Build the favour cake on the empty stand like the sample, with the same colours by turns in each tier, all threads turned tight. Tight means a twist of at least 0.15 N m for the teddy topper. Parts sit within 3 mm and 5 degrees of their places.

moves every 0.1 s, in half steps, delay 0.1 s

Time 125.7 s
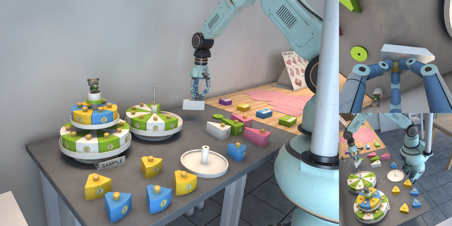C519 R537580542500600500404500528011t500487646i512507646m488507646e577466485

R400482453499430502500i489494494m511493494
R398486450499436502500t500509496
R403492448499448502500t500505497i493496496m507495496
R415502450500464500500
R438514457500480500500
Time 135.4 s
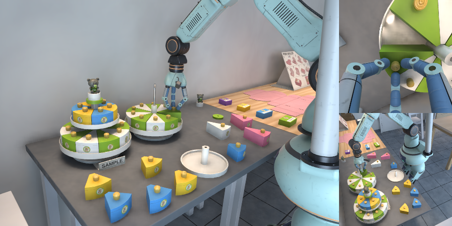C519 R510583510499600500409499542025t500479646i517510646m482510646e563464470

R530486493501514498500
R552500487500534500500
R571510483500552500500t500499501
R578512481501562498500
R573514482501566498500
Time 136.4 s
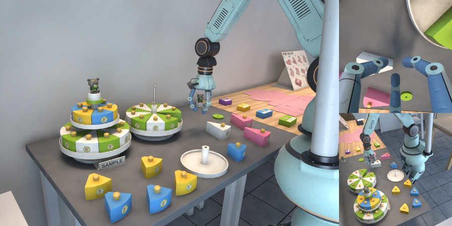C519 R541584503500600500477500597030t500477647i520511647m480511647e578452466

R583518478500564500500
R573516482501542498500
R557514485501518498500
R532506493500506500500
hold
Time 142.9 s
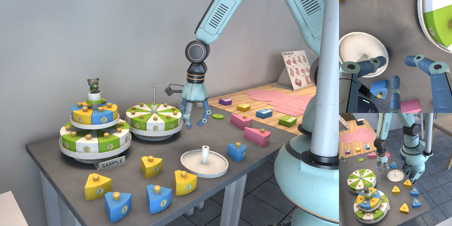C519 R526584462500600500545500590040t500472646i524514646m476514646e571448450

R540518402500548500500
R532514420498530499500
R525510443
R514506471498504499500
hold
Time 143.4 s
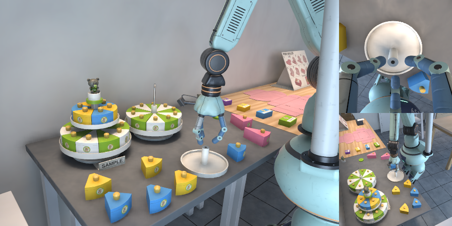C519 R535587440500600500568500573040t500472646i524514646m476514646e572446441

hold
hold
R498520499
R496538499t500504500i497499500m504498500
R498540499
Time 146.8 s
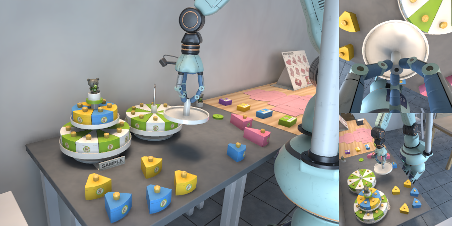C519 R517558464500600499571500570016t500486645i515507646m484508646e583441444

R440432582502504501500i478492488m522490487
R443432580502504501500
R443434580500504500500
R440438582500504500500t500512494i478494488
R438448581
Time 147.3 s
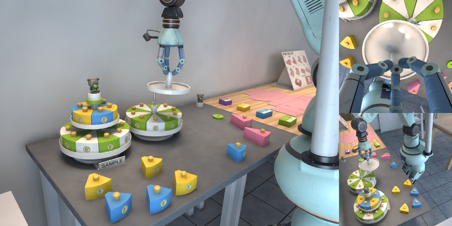C519 R501539486500600499574500568016t500486645i515506646m484509646e576446450

R448474571502502501500
R458500558t500511495i478495488
R474526536
R486538518
R496526507i479496489m522490487
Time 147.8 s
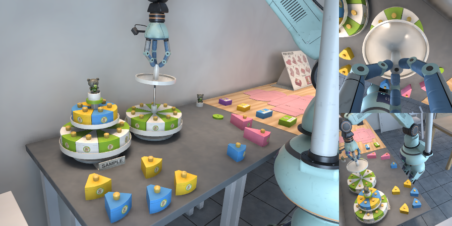C519 R490539501501600499575500567016t500486645i515507646m484509646e564457459

R500508500
Rt501510495i479497489m521490487
Rt501509496m521490488
Ri480497490m521491488
R496496499501500498500t501508496
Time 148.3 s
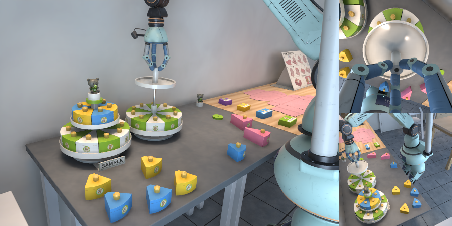C519 R489541501500600500575500567016t500486645i514508646m483509647e563458460

R495496496502500494500
R495502496
R498506499
R500508500t501507496i481497490m521491488
R500508500
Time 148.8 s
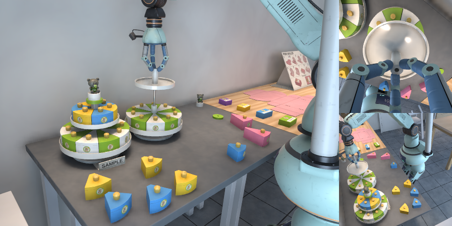C519 R489542501503600501575498567016t500487645i514508646m483509647e561460460

hold
R500500500i479496489m522491487
Rm523491486
Ri478495488
R500500500
R501508498t501508496m524491486
R501518498i477495487
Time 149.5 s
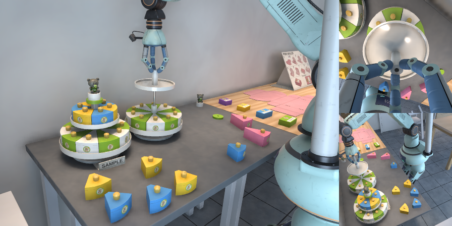C519 R489543501503600501575498567016t500486645i514508646m483509646e561460460

R500530500
R502540501i479496489
R500550500i478496488m525490485
R500552500i477495487
R502548501
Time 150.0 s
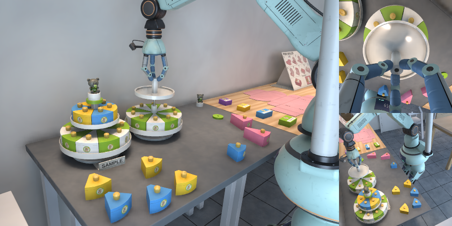C519 R489553501503600501575498567016t500486645i514508645m483509646e559462461

R500540500i477496488
R501528498t500507497
R501518498t500506497i483496491m519492489
R500510500t500502499i494499497m507497497
R500506500t500499500i501500500m499500500
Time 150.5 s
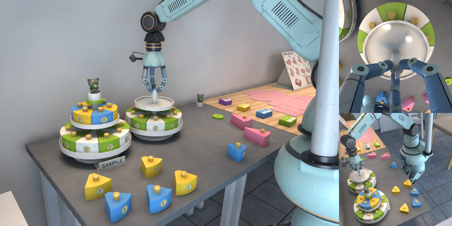C519 R489563501503600501575498567016t500486645i514508645m483509646e557465463

Rt500497500i503501500m498502500
Rt500495500i504502500m496502500
Rt500489501i507505501m494504500
Rt500491501m495503500
Ri504503501m498502500
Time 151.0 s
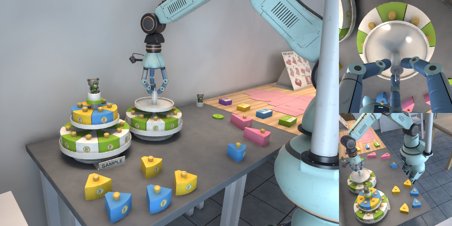C519 R489564501503600501575498567027t500480646i518510646m479511647e556466463

R500480500499500502500
R502452501498500506500m501500500
R503440499
R501446498
R492466480500496500500
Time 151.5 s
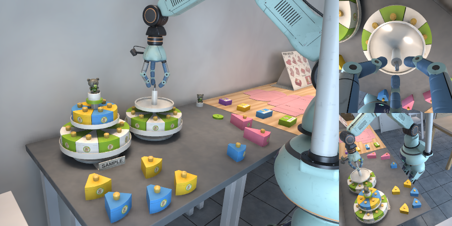C519 R489556501500600500575500567036t500475646i522513647m477513647e560462462

R484488457500492500500t500502500i498499500m502499500
R477508427500482500500i496498499m504498499
R468518404500470500500t500501500i499499500m501500500
R465522392500462500500t500503499i496497498m504497498
R463526385500456500500t500500501i500500501m500500501
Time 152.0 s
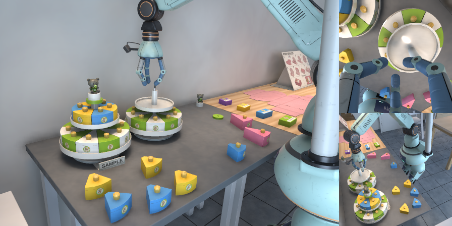C519 R484553486500600500565500576031t500476646i520512646m480512646e559459455

R463528387500452500500t500502499i497498499m503498499
R466528390498448499500t500506498i493496497m507496497
R465526388497446501500t500500501i501501500m500500501
R464526390497446501500t500498501m498501501
R465528388498446499500i505503502
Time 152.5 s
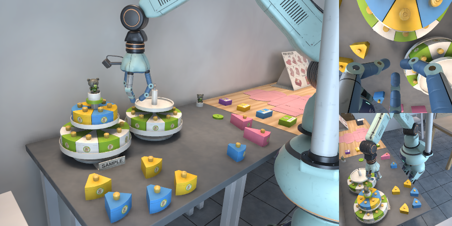C519 R474561455500600500523500597021t500481645i515509644m484509644e552461443

R464528390500448500500
R463526387499450502500
R463528385497452501500
R465532392498460499500
R465540394500464500500
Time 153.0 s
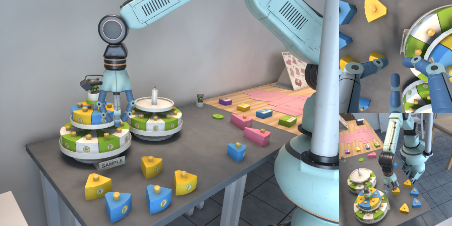C519 R464568423500600500474500596030t500477646i520512646m480511646e543469429

R469554402499476502500
R473568414497488501500
R481570441
R489566469
R495546488499500502500
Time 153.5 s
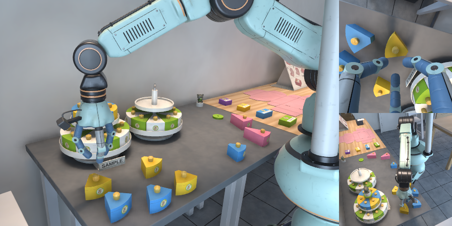C519 R457584399501600500455500589030t500477646i520512646m480511646e534485416

R499516497
R500502500
hold
Rt500502500i499499500m501499500
R499510502t500502499i498499499m502499499
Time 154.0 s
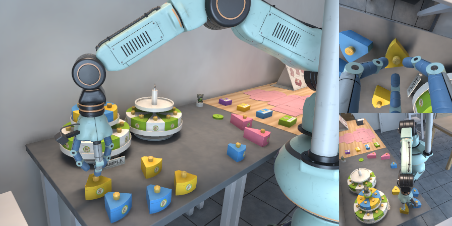C519 R456590397500600500455500589030t500477646i520512646m480511646e532489415

R499526504t500501500i500500501m501500500
R499530504t500504500i497498500m504498500
R499526502t500506501i495497501m505497501
R500516500t500501500i498499499m501499500
R500510500t500504498i493496497m506496497
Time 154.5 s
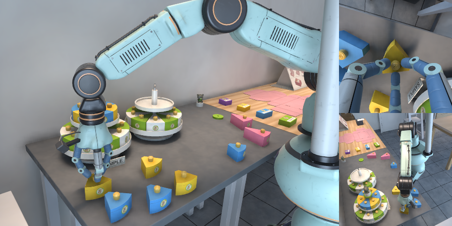C519 R456596398500600500455500589020t500482647i516510647m484509647e531492415

Rt500505500i496497500m504497500
Rt500504501i498499501m503498501
R500500500t500498501i502501501m499501501
Rt500502498i496498497m504498497
Rt500506496i490494494m510495494
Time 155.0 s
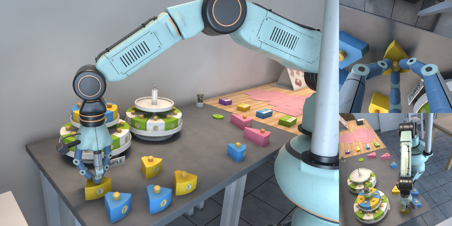C519 R456597398500600500455500589016t500484647i514508646m487507647e530493415

Rt500509495i488493493m512494493
R500494500i490494494m510494494
R500478500
R503458505500498500500
R510434522500494500500i490495495
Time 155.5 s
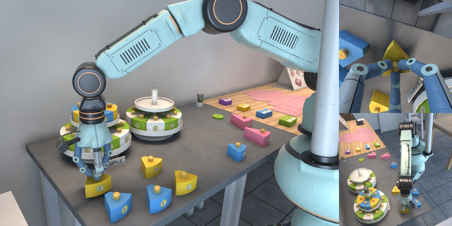C519 R456594398500600500455500589011t500485645i512507645m489506645e531492415

R519422544500484500500
R528424568500462500500
R536438583501442498500
R538454586501434498500
R536466583501430498500
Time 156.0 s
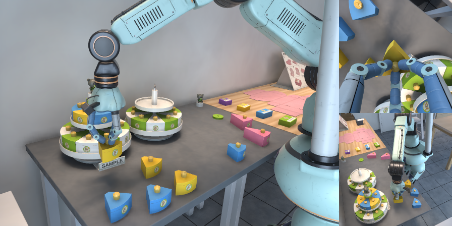C519 R463575414499600500428500569011t500485645i512507645m489506645e539475423

R532476576501428498500
R531478573500426500500
R530480571498426499500
R528480568501426498500
R523482566501428498500
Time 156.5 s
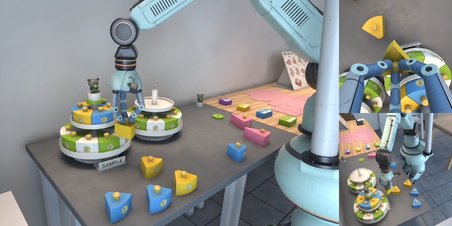C519 R472568435499600499400499507011t500485645i512507645m489506645e547465434

R521482566500428500500
R518482567500426500500
R516480566500426500500
R512480567500426500500
R510482568500426500500
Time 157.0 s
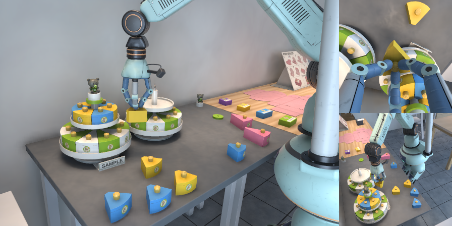C519 R477563453500600499419499442011t500485645i512507645m489506645e553461442

R507482570500426500500
R504480571502426501500
R500480571502428501500
R497480575500426500500
R496480578500426500500
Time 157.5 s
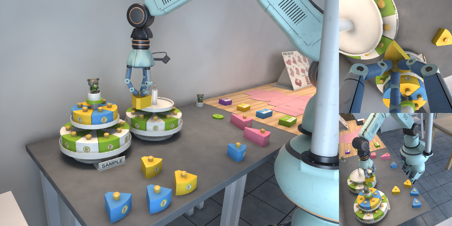C519 R478558473500600500475500403011t500485645i512507645m489506645e555461450

R496480583500426500500
R495478587500428500500
R497478596502428501500
R498484604502436501500
R502498597500452500500
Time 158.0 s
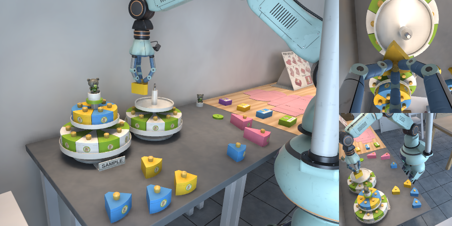C519 R477552498500600500542500409011t500485645i512507645m489506645e553467460

R508518574500474500500
R514536547
R516546516
R513542498
R508526494
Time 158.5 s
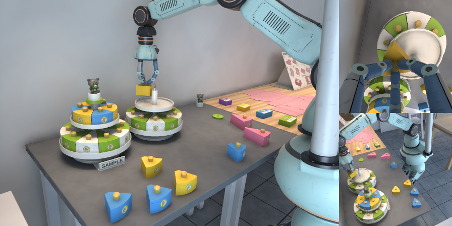C519 R480560511500600500557499418011t500485645i512507645m489506645e551475468

hold
hold
R505504497501506503500
R508510494503510503500
R508516494503508503500
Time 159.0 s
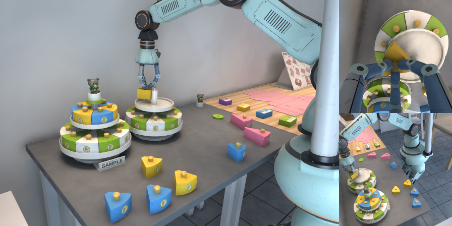C519 R481562511499600501554501416011t500485645i512507645m489506645e552474468

R503518497t500505497i492497496m507496496
R500514500t500502499i497499499m502499499
R500508500t500499500i501500500m499501500
Rt500497500i503501500m498501500
R500500500i502501500
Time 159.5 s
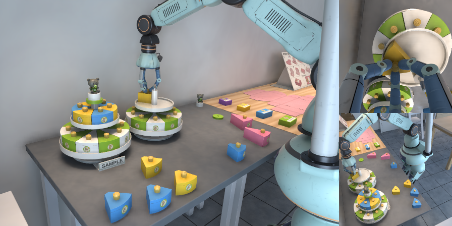C519 R482566510498600502552502415014t500484645i513507645m487507645e553473467

hold
Ri501501500m498501500
R500496500t500496501i504503501m495503501
R500474500499500497500i505503501m495504501
R499450497497500497500t500496501m496503501
R499436485m497502501
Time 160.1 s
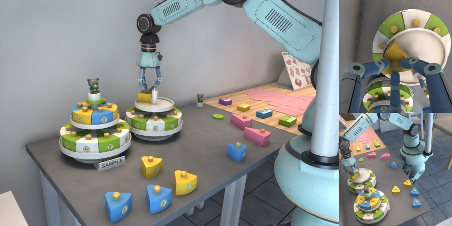C519 R482563510499600501552502415024t500480646i517510646m483509646e553473467

R498438466498502499500
R496466442498504499500
R494498420500506500500
R493520405501510498500
R493530393501512498500
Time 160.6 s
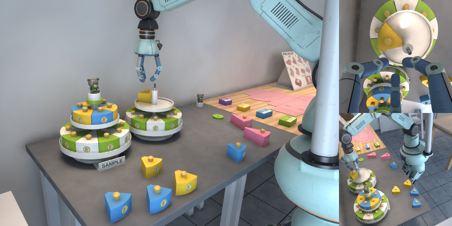C519 R481553498499600500550500413029t500478646i519511646m480511647e555465461

R491536390500514500500
R492534388500514500500
R494534389498514499500
R492536388497516501500
R491536390500518500500
